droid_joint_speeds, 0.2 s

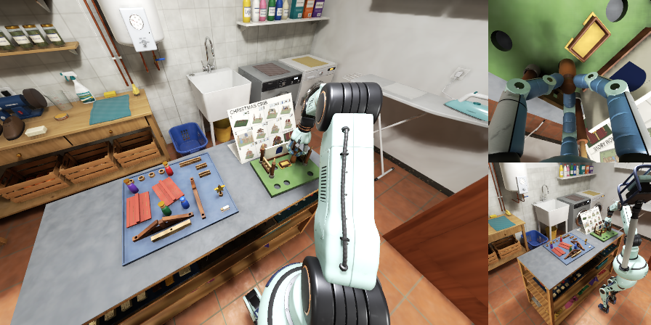R joints 39 41 78 9 56 -49, 461 -369 95, 4 3 -100, 100 8 4, 15, tips 0 -18 145, 13 7 145, -13 7 145. Torso joints 292. Base. Camera 41 171 684, 60 -33 -73, -48 -87 0

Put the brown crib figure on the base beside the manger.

[0.00, 0.03, 0.01, 0.00, -0.04, 0.00, 1.00, 0.000, 0.000, 0.000, 0.000, 0.000, 0.000, 0.000, 0.000, 0.000, 0.000, 0.000, 0.000, 0.00]
